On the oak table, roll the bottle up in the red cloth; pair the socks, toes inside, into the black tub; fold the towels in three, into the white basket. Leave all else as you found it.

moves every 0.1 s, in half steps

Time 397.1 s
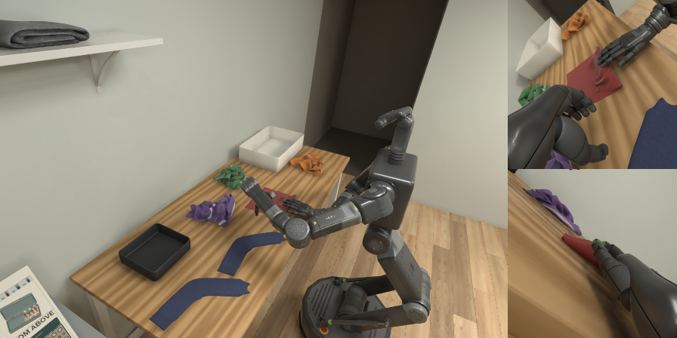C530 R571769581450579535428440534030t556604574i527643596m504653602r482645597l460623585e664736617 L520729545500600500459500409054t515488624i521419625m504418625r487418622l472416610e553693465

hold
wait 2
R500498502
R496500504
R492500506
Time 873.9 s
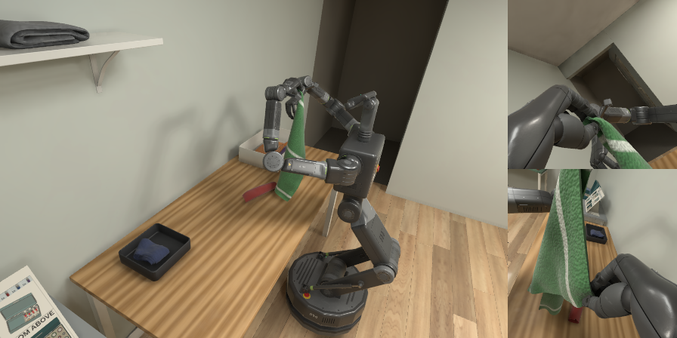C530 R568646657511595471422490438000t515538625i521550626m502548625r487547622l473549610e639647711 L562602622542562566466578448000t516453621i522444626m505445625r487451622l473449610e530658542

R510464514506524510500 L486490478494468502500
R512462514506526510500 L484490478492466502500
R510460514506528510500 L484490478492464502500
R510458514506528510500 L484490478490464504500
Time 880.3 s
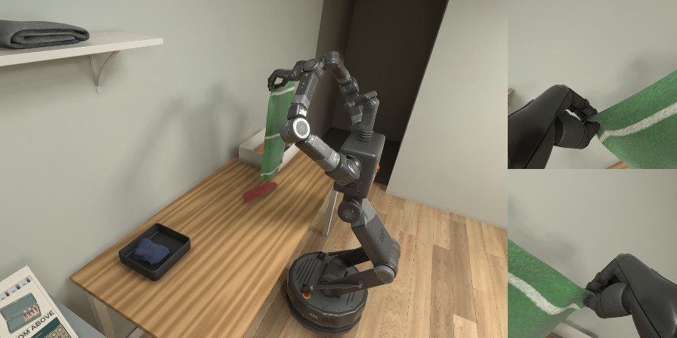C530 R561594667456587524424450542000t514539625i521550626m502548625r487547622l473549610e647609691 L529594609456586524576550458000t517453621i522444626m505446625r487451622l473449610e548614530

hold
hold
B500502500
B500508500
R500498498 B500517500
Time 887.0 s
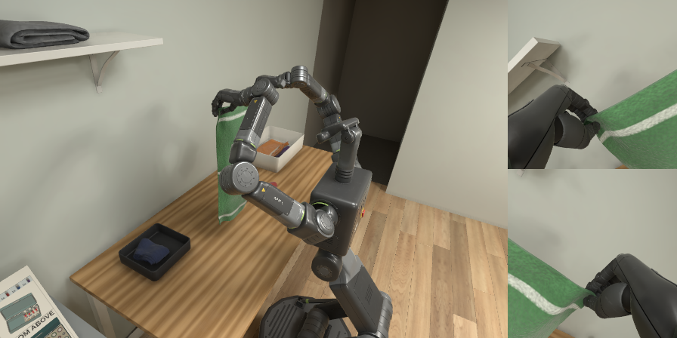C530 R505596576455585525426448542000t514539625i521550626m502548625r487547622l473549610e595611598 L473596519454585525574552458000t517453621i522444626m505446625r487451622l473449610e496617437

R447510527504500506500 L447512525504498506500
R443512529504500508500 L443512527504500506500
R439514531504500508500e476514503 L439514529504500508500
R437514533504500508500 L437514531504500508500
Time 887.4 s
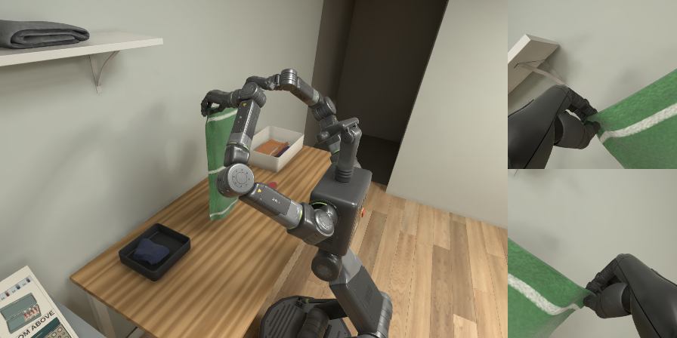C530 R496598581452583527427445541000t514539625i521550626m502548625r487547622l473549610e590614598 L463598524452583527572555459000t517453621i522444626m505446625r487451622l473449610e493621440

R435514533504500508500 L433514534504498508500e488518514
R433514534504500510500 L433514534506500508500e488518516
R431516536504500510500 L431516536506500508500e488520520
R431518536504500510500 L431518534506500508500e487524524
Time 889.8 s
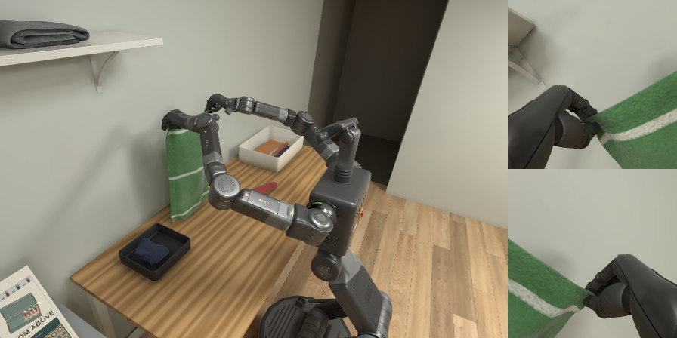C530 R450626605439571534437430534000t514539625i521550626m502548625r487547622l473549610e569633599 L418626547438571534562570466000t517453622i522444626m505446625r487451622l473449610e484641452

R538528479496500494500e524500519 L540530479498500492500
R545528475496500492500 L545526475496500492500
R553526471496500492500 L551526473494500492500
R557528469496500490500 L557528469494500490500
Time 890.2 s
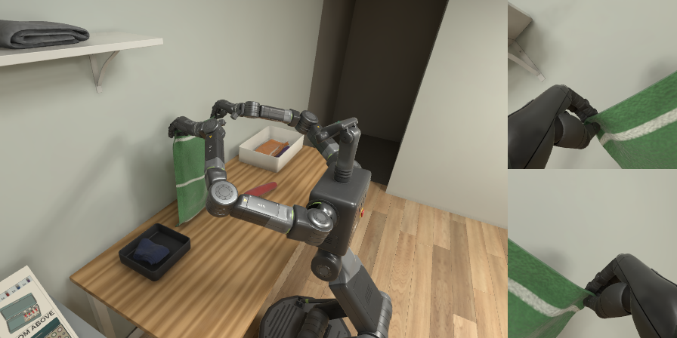C530 R458632600442575532434434536000t514539625i521550626m502548625r487547622l473549610e574633603 L426632542442575532566567464000t517453622i522444626m505446625r487451622l473449610e483643445

R559526469494500490500 L559528469494500488500
R559530469494500488500 L559530467494500488500e501500462
R559532467494500488500e530496515 L559532469494500488500
R557534469494500488500 L557534469494500488500
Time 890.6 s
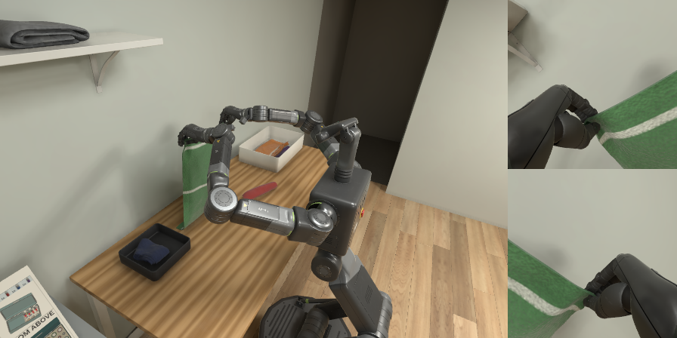C530 R469638594447580529430440538000t514539625i521550626m502548625r487547622l473549610e580634607 L437638536447580529570560462000t517453621i522444626m505446625r487451622l473449610e482644438

R557534469492500488500 L557534469494500488500
R557536471492500486500 L555536469494500488500
R557538471492500486500 L557538471494500486500
R557540469494500486500 L557540471492500486500
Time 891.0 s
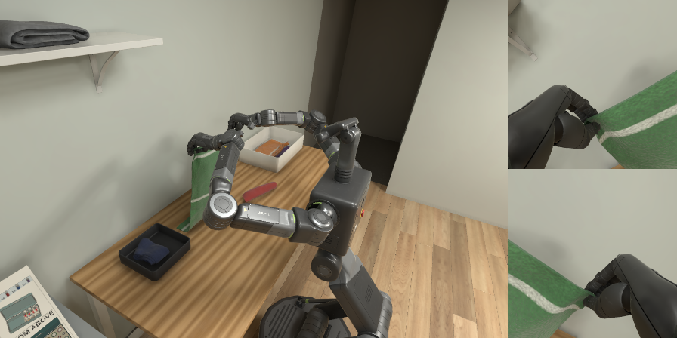C530 R480646588454585525426447541000t514539625i521550626m502548625r487547622l473549610e585634609 L448646530454585526574553459000t517453621i522444626m505446625r487451622l473449610e482645433

R555542469494500486500e518500508 L557542471492500484500
R555542469492500484500e520498508 L555542469492500484500
R555544469492500484500e518500508 L555542469492500484500
R557546469492500484500e516504508 L555544469492500484500
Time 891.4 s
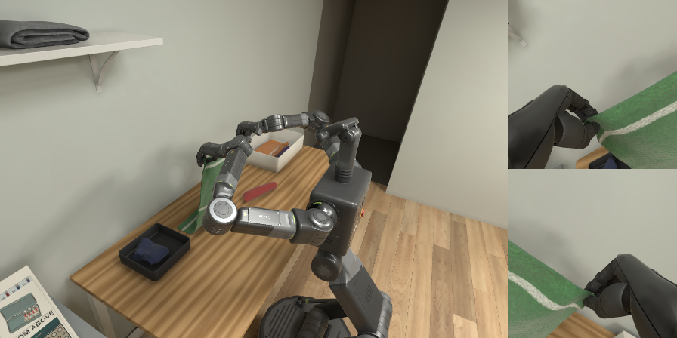C530 R491654582462590521421456544000t514539625i521551626m502549626r487547622l473549610e589635611 L459655524462590521579543457000t517453621i522444626m505446625r487451622l473449610e483647429

R555544471492500484500 L555544471492500484500
R551544473492500484500 L553546473490500484500
R549546473492500484500 L551546473490500486500
R549548473492500484500 L549546473492500486500e502506484
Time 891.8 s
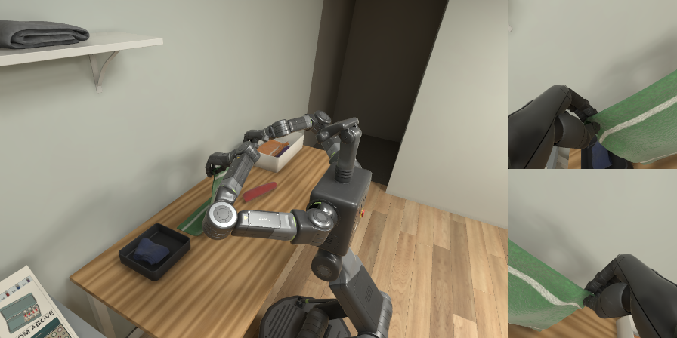C530 R501664576471594517418466546000t514539625i521551626m502549626r487547622l473549610e592636613 L469664519471594516583533454000t517453621i522444626m505446625r487451622l473449610e483649426

R549548473492500484500 L549548473492500484500
R549546473492500484500 L547548473492500484500
R547548473490500484500 L547550475492500484500
R547550475490500484500 L547550475492500484500
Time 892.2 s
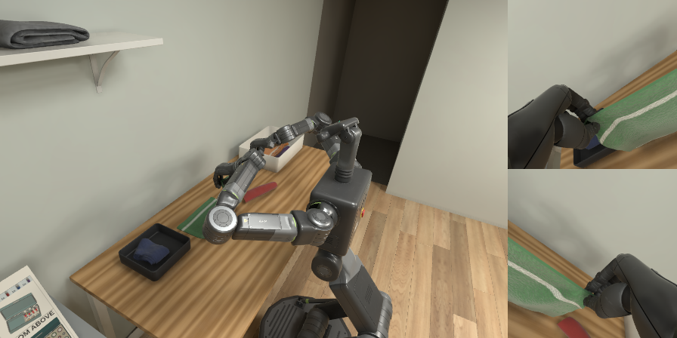C530 R510673571480597511415477547000t514539625i521551626m502549626r487547622l473549610e593639614 L478674514481597511585523453000t517452621i522444626m505446625r487451622l473449610e483651424

R545552475492500484500e504508504 L545550475492500484500
R545552475492500484500e502506502 L543550477490500484500
R541550477492500482500 L543552477490500484500
R539550477492500482500 L541550477492500484500
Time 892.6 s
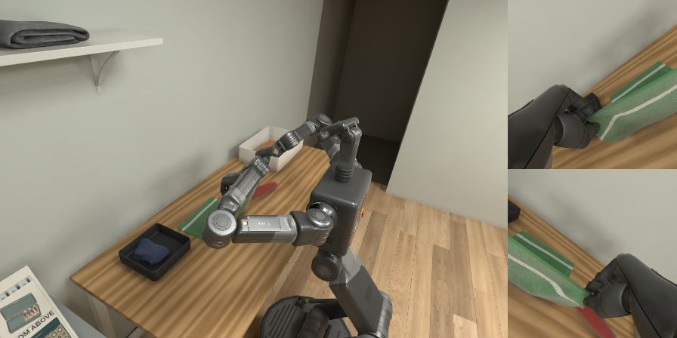C530 R519684566490599505413489548000t514539625i521551626m502550626r487547622l473549610e594640615 L487684509490599505587511452000t517452621i522443626m505446625r487451622l473449610e483654423

R538550481492500484500 L538552479492500482500
R536550481492500484500 L534548481492500484500
R532548483490500482500 L532548483490500482500e500512500
R528548485490500482500 L528548485490500482500
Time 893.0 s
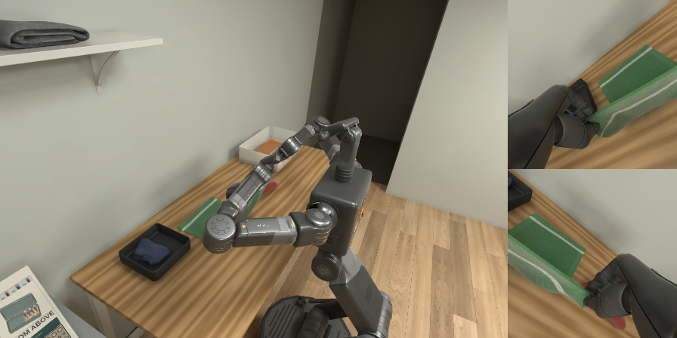C530 R526694563501600500413501549000t514539625i521551626m502550626r487547622l473549610e593644616 L494694505501600500588499452000t517452621i522443626m505446625r487451622l473449610e483658422

R526548485490500482500 L526548487490500482500
R524550487490500482500 L524550487490500482500
R524550487490500480500 L524550487490500482500
R522550490490500480500 L522550488490500480500
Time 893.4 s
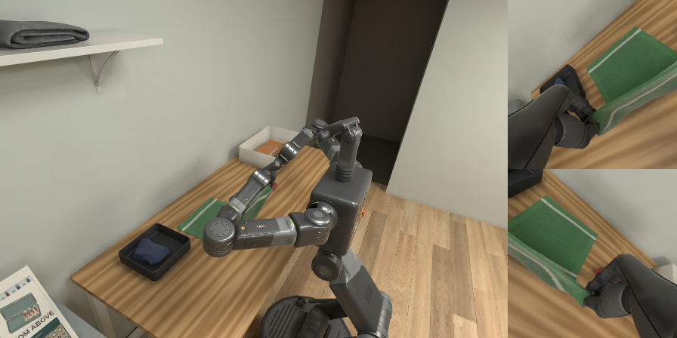C530 R531703560513599493414515548000t514540625i521551626m502550626r487547622l473549610e592648617 L499704502513599493587485452000t517452621i522443626m505446625r487451622l473449610e482662422

R520548490490498480500 L520548490490500480500
R518546490490500482500i496472485e494516500 L518544490490500482500
R516542492492500484500 L516540492492500484500e500518502
R516536492492500486500 L516536492492500486500e498514496
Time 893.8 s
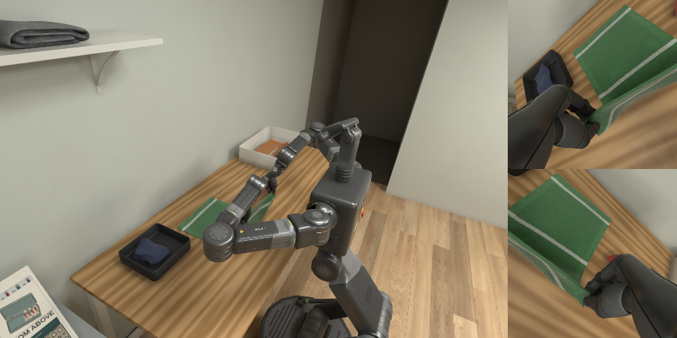C530 R535713558525596486416528547000t514540625i522551626m502550626r487547622l473549610e591652617 L503713500525596486584471454000t517452621i522443626m505446625r487451622l473449610e482667422

R512526494494500488500 L512526494494500488500
R510518496496500492500 L510518496
L504506498
hold
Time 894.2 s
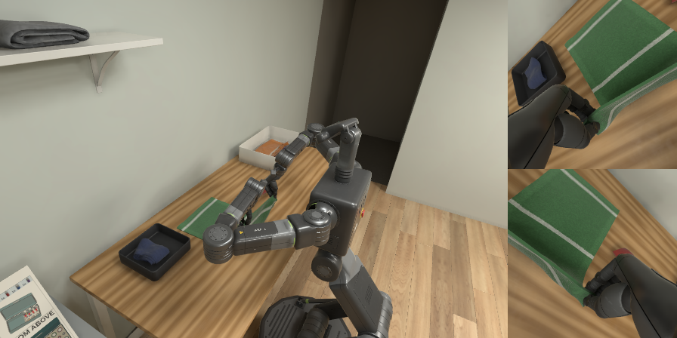C530 R536717557530594484418534546000t514540625i522551626m502550626r487547622l473549610e590654617 L504717499530594484582466455000t517452621i522443626m505446625r487451622l473449610e482668422

hold
hold
hold
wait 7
R498504500498500498500 L498504500500500498500
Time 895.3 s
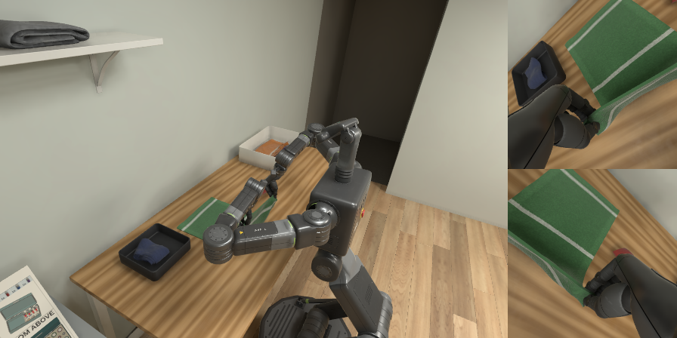C530 R536717557530594484418534546000t514540625i522551626m502550626r487547622l473549610e590654617 L504717499530594484582466455000t517452621i522443626m505446625r487451622l473449610e482668422

R494510502498498496500 L496510502498500496500
R490518504498498494500 L492518504496498494500
R486522506496498494500 L490522504496498494500
R484524508496498494500 L488524504496498494500
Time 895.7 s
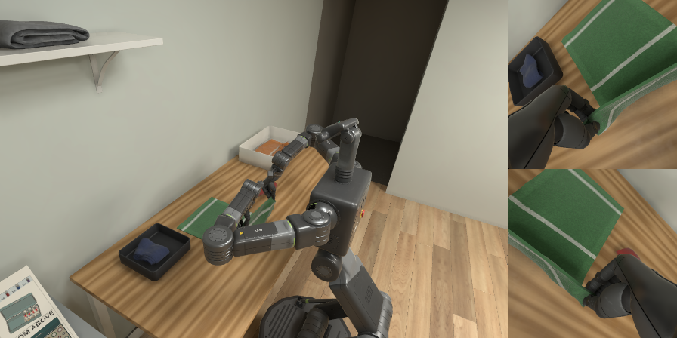C530 R534720558534592482419538544000t514540625i522551626m502550626r487547622l473549610e589656617 L502720500533592482581462456000t517452621i522443626m505446625r487451622l473449610e482670422

R482524510496498494500 L486524506498498494500
R478522510498498494500 L482522510498498494500
R470522515498500494500 L476522513498498494500
R464522519498500496500 L466522517498498494500
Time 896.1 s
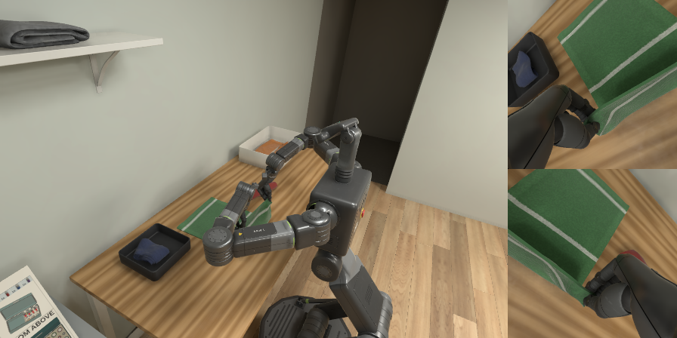C530 R529725560538590481420543542000t514540625i522551626m502550626r487547622l473549610e586659616 L499725502538591481580458458000t517452621i522443626m505446625r487451622l473449610e482672423

R459524523498498496500 L460522521498498496500
R455522525498498496500 L455522523498498496500
R453524525498498496500 L455524525498500496500
R453524525498500496500 L455526523498500496500
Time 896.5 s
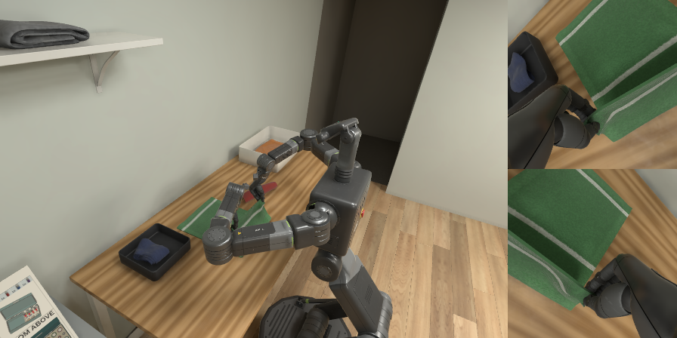C530 R520730565541589480421546541000t514540625i522551626m502550627r487547622l473549610e582662615 L490730507541589479579454459000t517452621i522443626m505446625r487451622l473449610e481675427

R455526525498500496500 L457526523498498496500
R457528523498498496500e474512487 L458526521498498496500e497506526
R459530523498498496500e472512485 L460528521498498496500e497506526
R459532523496498494500 L462532521498498496500
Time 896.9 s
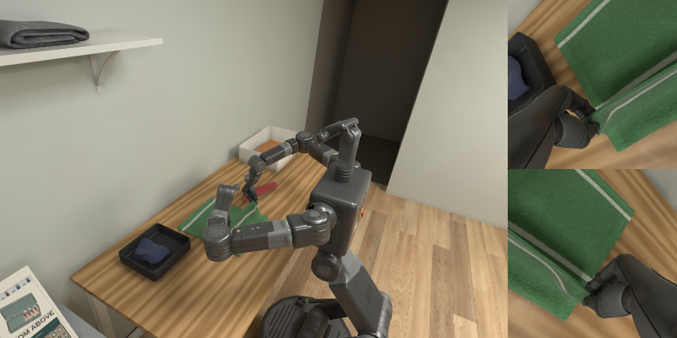C530 R512736570544587478422549539000t514540625i522552626m502550627r487547622l473549610e577664612 L482736511544587478578451461000t517452621i522443626m505446625r487451622l473449610e481676432

R461532523496500494500 L464534521498498494500
R461532523498500494500 L464534521498498494500
R462534519498498496500 L464532519496498494500
R464532519498498496500 L466532517
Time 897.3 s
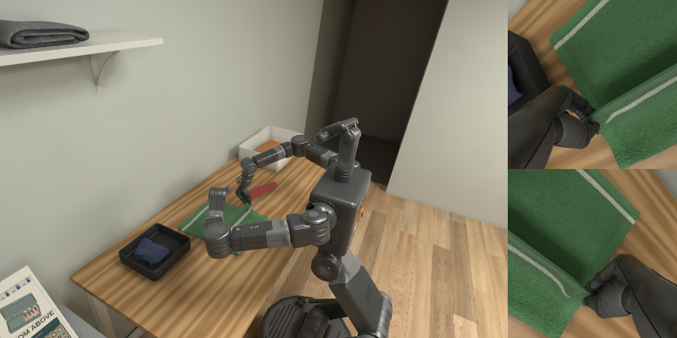C530 R504742574548585477424553537000t514540625i522552626m502550627r487547622l473549610e571669609 L475742515548585477576447463000t517452621i522443626m505446625r487451622l473449610e481680438

R468530517498498496500 L470530517498500496500
R470526517498500496500 L472528515498500496500
R472526515498500496500 L474526515498500496500
R474526515498500496500 L474526515498500496500
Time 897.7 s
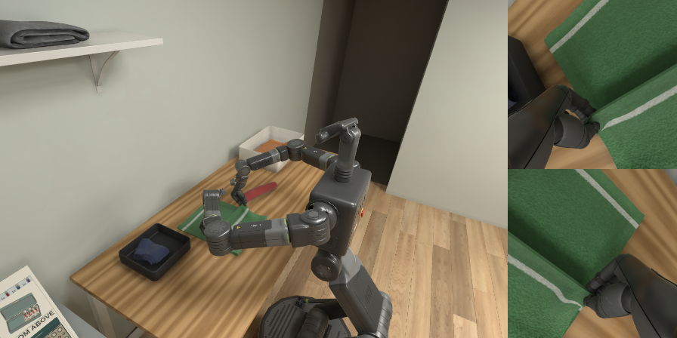C530 R498748577550583476425556536000t514540625i522552626m502550627r487547622l473549610e566673605 L469748518550583476575444464000t517452621i522443626m505446625r487451622l473449610e481683443

R476526513498500496500 L474524513
R478524512 L476522513500500498500
R480520510500500498500 L478520510498500498500
R482518508500500498500 L482518508498500496500
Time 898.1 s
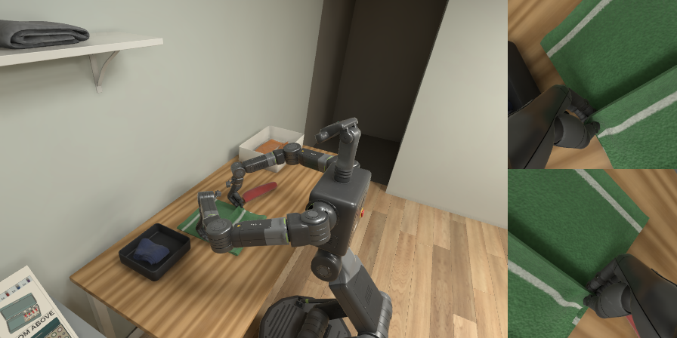C530 R494753580552581475427558536000t514540625i522552626m502550627r487547622l473549610e562677600 L464753521552582475573442464000t517452621i522443626m505446625r487451622l473449610e482685449

R486514508 L486514506
R492508504498500498500 L492508504
hold
R502498498500500500500
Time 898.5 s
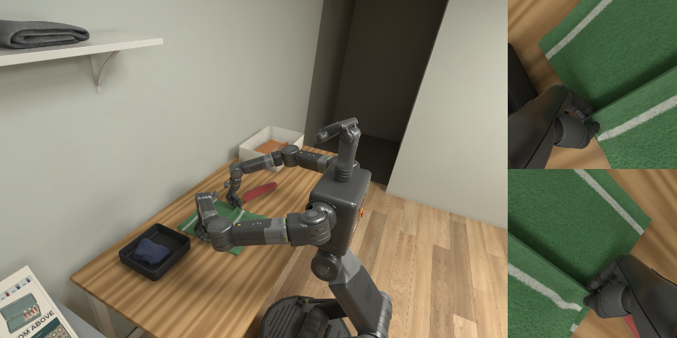C530 R492755581553581474427559535000t514540625i522552626m502550627r487547622l473549610e559679598 L463755521553581474573441464000t517452621i522443626m505446625r487451622l473449610e483686452

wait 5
R502496500 L502496500
hold
hold
hold
Rt507544474 L502498500t504469480
R502498500t505535482i497479490m503490494r500502500l500502500 Lt502478488i497521491m499509496r500498500l500498500
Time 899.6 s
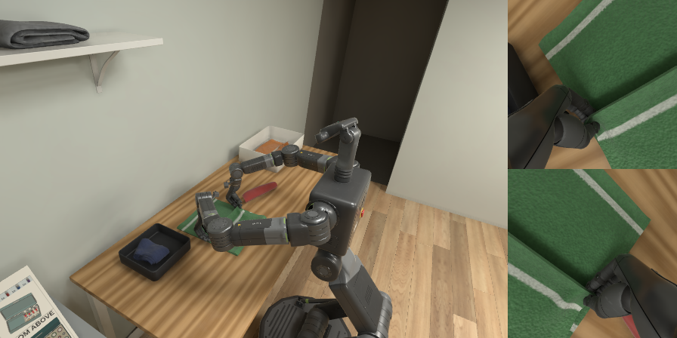C530 R492754581553581475427559535000t514540625i522552626m502550627r487547622l473549610e560679598 L463754522553581474573441464000t517452621i522443626m505446625r487451622l473449610e483686452

Rt502514494i498495497m502499497r500507500l499507500 L502498500t500496498i498509496m499503498r500494500l500495500
Rt501499499i499504499m501505498r500511501l500508500 Lt498509503i497501499m499498500r500492500l500493500
R502498500t501497500i500505499m502505499r500508500 Lt497512503i495500499r500493500
Rt502496500m502504499l500505500 Lt498514504i497502499m500497500l500496500
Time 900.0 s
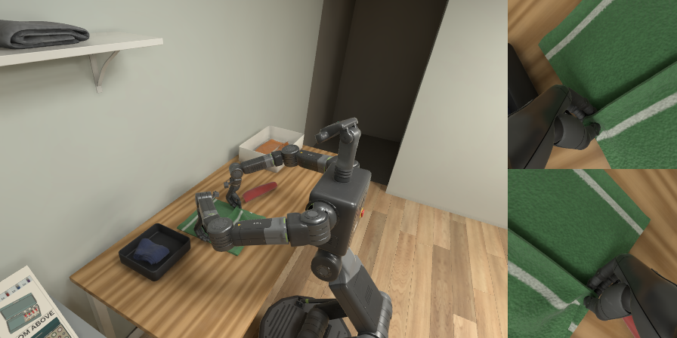C530 R492754581553581475427559535002t514539624i521556625m503555625r487556622l472557610e560679598 L463754522553581474573441464000t516457623i522441626m504445625r487444622l473443609e483686452

Ri500503499 Lt498511502i498503498
Rt501499500i500501500m500501500 Lt499503501
Rt500498500i500502500m499502500r500503500l500503500 Lt500501500i500497500m500498500r500497500l500497500
Lm500498500
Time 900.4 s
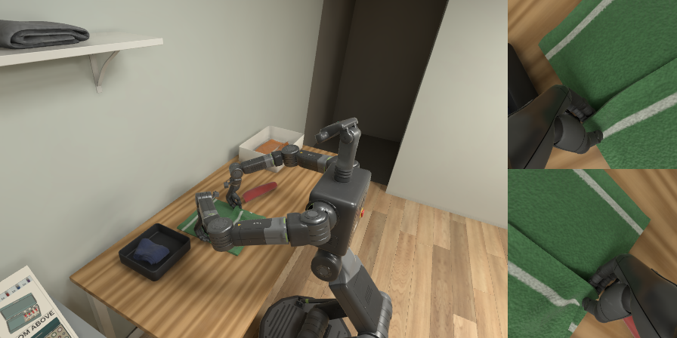C530 R492754581553581475427559535007t515536624i521558625m504558625r487557622l472560609e560679598 L463754522553581474573441464008t514466625i520443625m504442625r487442622l473441609e483686452

R502498500t500496500i500503500m500504500r500504500l500504500 Li501496501m500497500r500497500l500496500
R502496502r500503500 L500496502t501502499i500497500m500497500r500497500l500496500
R500496504t500497500i500503500m500503500r500503500l500503500 Li500498500r500498500l500498500
Rt500496500i500504500m500503500r500504500l500503500 L500496502t500504500i500496500m500496500r500496500l500496500
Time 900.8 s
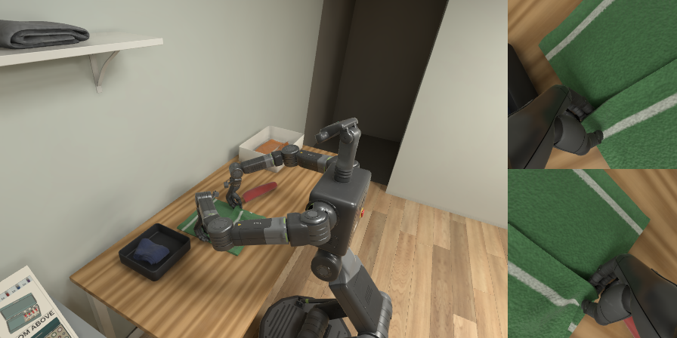C530 R492754581553581475427559535014t515532624i521561625m504562625r487562622l472564610e560679598 L462754522553581474573441464013t515467624i521439625m504439625r487438622l473436609e483686452

R498498502m500503500l500503500 L498498500t500503500i500497500m500498500r500498500l500498500
R496496504t500496500i500503500m500504500r500504500l500503500 L494496502t500504500i500496500m500496500r500496500l500496500
R488496508i500503500l500503500 L488494506r500498500
R482494512502500502500t500497500m500503500r500503500l500503500e484496482 L480494510502500502500t500504500i500497500m500496500r500496500l500496500
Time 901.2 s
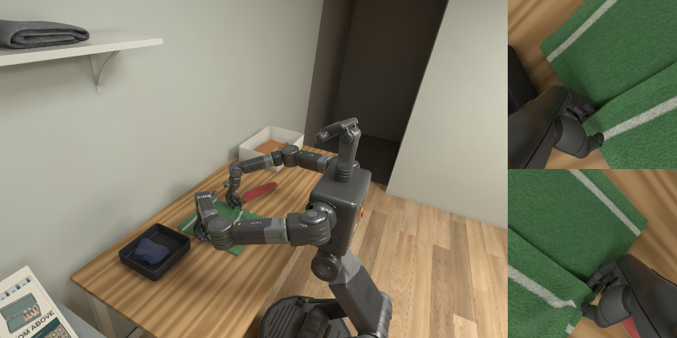C530 R490754582553581475427559535023t515528624i521565625m504566625r487566622l472568610e559679597 L461754523553581474573441464021t515471624i521435625m504435625r487434622l473433610e483686454

R476492515502500504500t500497500i500503500m500503500r500503500l500503500e482496480 L474494513502500504500
R472488517502500506500l501503500e482494480 L470490515502500506500t500503500i500497500m500497500r500497500l500497500
R470488517504500508500t500497500i500503500m500503500r500503500l501503500 L470488515504500508500t500503500i500497500r500498500l500498500
R468486517506500512500 L468484515506500512500t500503500i500497500m500497500r500497500l500497500
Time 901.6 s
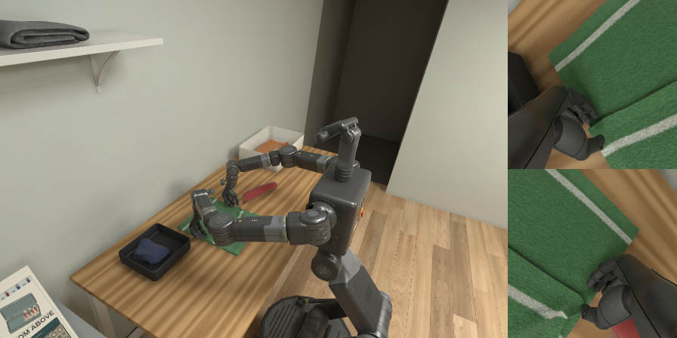C530 R485753586550583476425556536029t515525624i521568625m504569625r487569622l473571610e555678594 L455753526550583476574444463028t515475624i521432625m504432625r487431622l473429610e483685458

R468484515506500514500t500497500i500503500m500503500r500503500l500503500 L468482517506500514500t500503500i500497500
R466478517508502518500 L464478519508500518500m500497500r500497500l500497500
R462474517510502520500t500497500i500503500m500503500r500503500l500503500 L461474523508500520500t500503500i500497500m500497500r500497500l500497500
R458468519513502524500 L457470523511500524500e498480504
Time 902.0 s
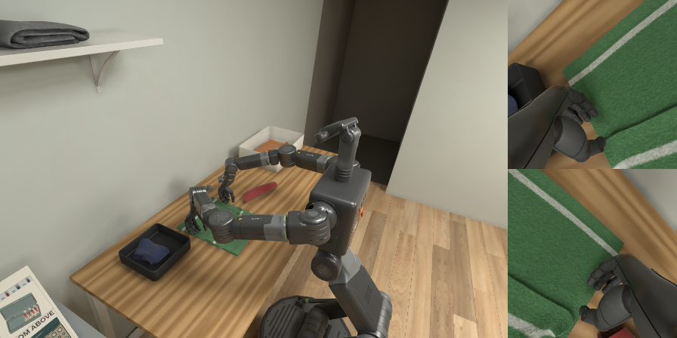C530 R478750589541589480420546540034t515523624i521571625m504572625r487572622l473574610e555676593 L448750530541589480580454461034t515477624i521429625m504428625r487428622l472426610e483683459

R456468519513502526500t500497500i500503500m500503500r500503500l500503500 L457468525513502528500t500503500i500497500m500498500r500498500l500498500
R458472519513502528500 L457472525515502528500m500498500r500498500l500498500
R458480519513502528500 L459480525515502528500
R460490519513500528500 L459490523513500526500
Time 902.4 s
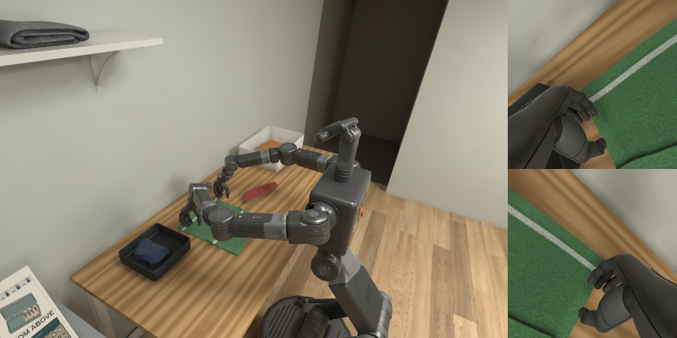C530 R468745593525596487414528544040t515520624i521574625m504575625r487575622l473577610e555674594 L439745535525596488586472457039t515480624i521426625m504426625r487425622l472423610e483680459

R460502517513500526500 L461502523513500526500t500501500
R460512515513500526500 L463512523513500526500
R462516515513500526500e490512488 L467516523513500526500
R468516515512500522500 L470516519510500522500
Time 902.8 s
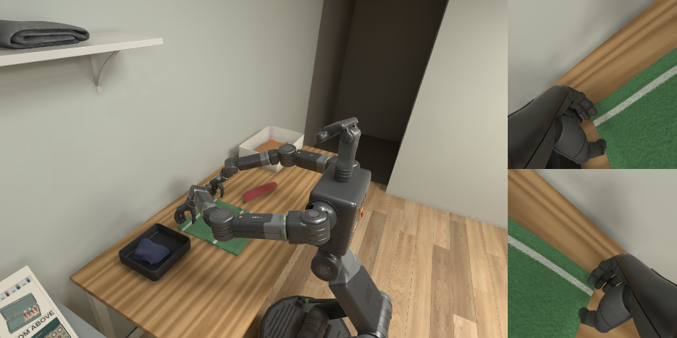C530 R460747597509600495411510545040t515520624i521574625m504575625r487575622l473577610e554676593 L430747540509600496589490455040t515481624i521426625m504425625r487425622l472423610e483682461

R474514513510500518500 L476514515510500518500
R484508504 L486508506506500512500
R494502500502500506500 L496502502
hold
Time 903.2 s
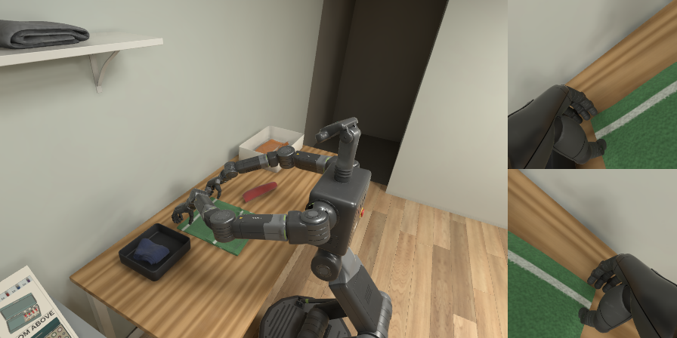C530 R455749599501600500411501545040t515520624i521574625m504575625r487575622l473577610e553678591 L426749542500600500589500455040t515481624i521426625m504425625r487425622l472423610e484684461

hold
hold
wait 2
R504496502
hold
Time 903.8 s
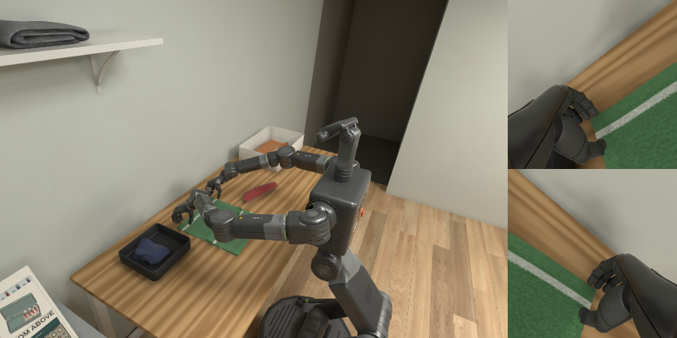C530 R456749599500600500411500545040t515520624i521574625m504575625r487575622l473577610e554678592 L426749542500600500589500455040t515481624i521426625m504425625r487425622l472423610e484684461

hold
hold
R498508502502500502500 L496508500500500502500
R494520506 L492520502502500504500
R492530508502500504500 L490530504502500504500
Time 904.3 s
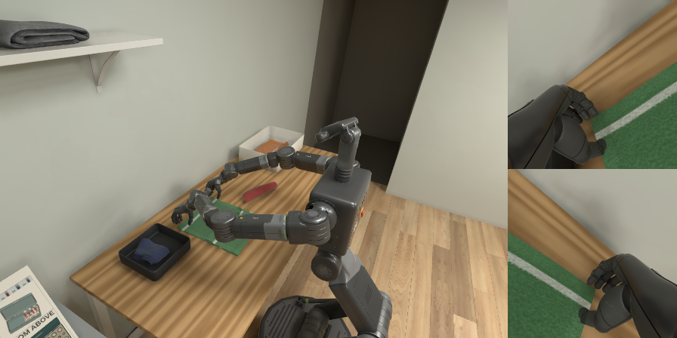C530 R455751600499600501411499545040t515520624i521574625m504575625r487575622l473577610e553679591 L425751542499600500589501455040t515481624i521426625m504425625r487425622l472423610e484685462

R494530508 L492530504502500504500
R496526506502500504500 L496526502
R500522502 L500522500
R502516498 L500516500
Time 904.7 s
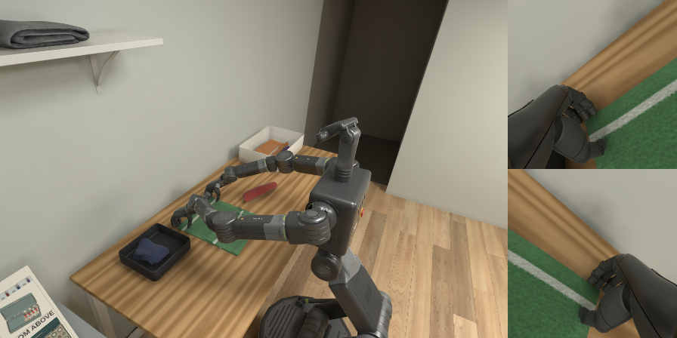C530 R453757601498600502411497545040t515520624i521574625m504575625r487575622l473577610e552683588 L424757543498600501589503455040t515481624i521426625m504425625r487425622l472423610e486689465

R502512498 L502512500
R502508500 L502506498
Rt501499500
L502504498
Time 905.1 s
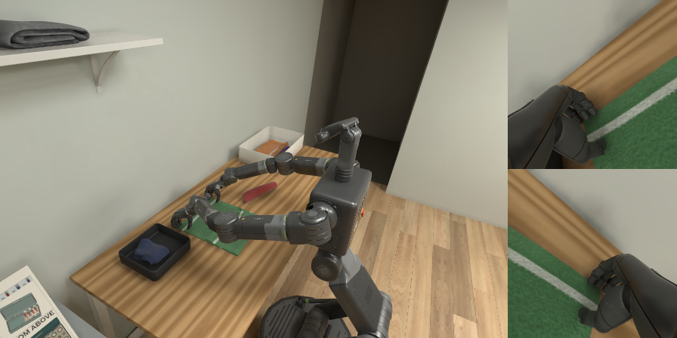C530 R453758601497600502411497545040t515519624i521574625m504575625r487575622l473577610e551685586 L424758543497600501589503455040t515481624i521426625m504426625r487425622l472423610e487689466

Lt501500501i500499500
Rt501499501
Rt501504500i500498500m500499500r500496500l500496500 Lt501496500i500502500m500501500r500504500l500504500
Rt501515497i500493499m500496499r500495500l500495500 Lt501487498i500507499m500504499r500506500l500506500
Rt502526493i499487497m500493498r500495500l500495500 Lt502479495i500511498m500506499r500506500
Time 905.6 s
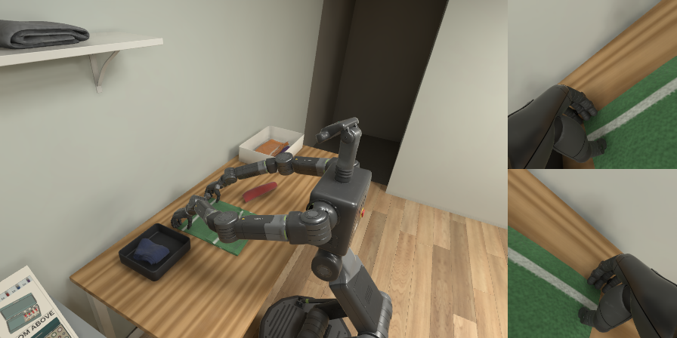C530 R453758601498600502411497545036t515522624i521572625m504574625r487572622l473574610e551685586 L424758543498600501589503455036t515478624i521428625m504427625r487428622l472426610e487689466

Rt502525493i499487497m500493498r500496500l500497500 Lt501482496m500506499r500504500l500504500
Rt502517495i500490498m500494499r500496500l500496500 Lt501488497i500507499m500505499r500504500l500504500
R504498498t500503500i500496500r500495500l500495500 Lt500499500i500503500m500503500r500505500l500505500
Rt499495503i500500501m500498501r500495500l500495500 L504500498t499504502i500500501
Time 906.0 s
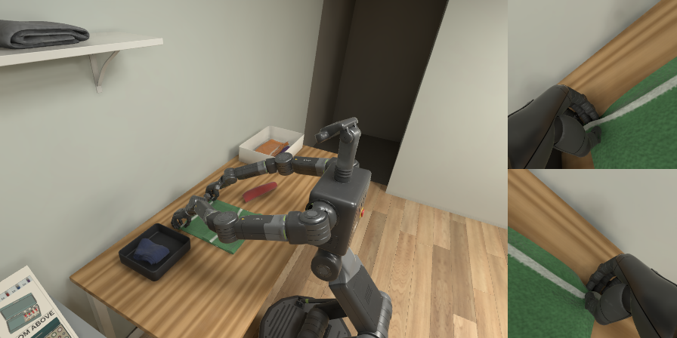C530 R453759601497600502411497545005t517544619i521561623m504566623r487567622l472569610e551685586 L424758543497600501589503455011t516461621i521437624m504433624r487434622l472432610e487690466

Rt499493503i500501501r500495500l500495500 Lt499506502m500501501r500504500l500504500
Rt499492503i500502501m500499501 Lt499506502
Rt500494502r500497500l500497500 Lt500505502i500499501r500502500
Rt500493502i500503501m500501501r500501500l500501500 Lt500506502i500498501m500500501r500499500l500499500
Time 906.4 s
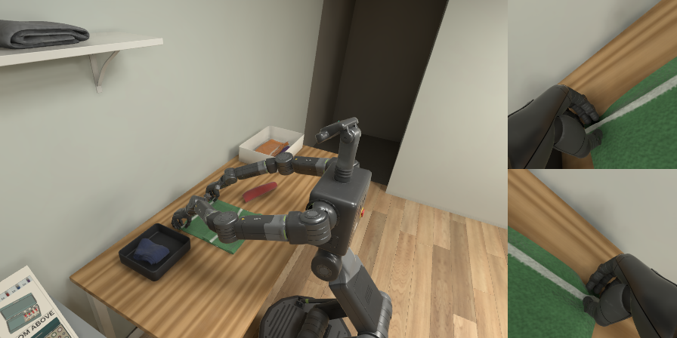C530 R453758601497600502411497545013t516537622i521562624m504565624r487562622l472564610e551685587 L424758543497600501589503455016t515466622i521437624m504434625r487438622l472436610e487690466

Rt499491502i500505501m500503501r500505500l500505500 Lt500508502i500495501m500498501r500495500l500495500
Rt499489502i500507501m500504501r500508500l500508500 Lt499509502i500494501m500497501r500492500l500492500
Rt499489502m500504501 Lt499509501m500496500
Rt499490502i501505501m500504501 Lt499508501i500496500
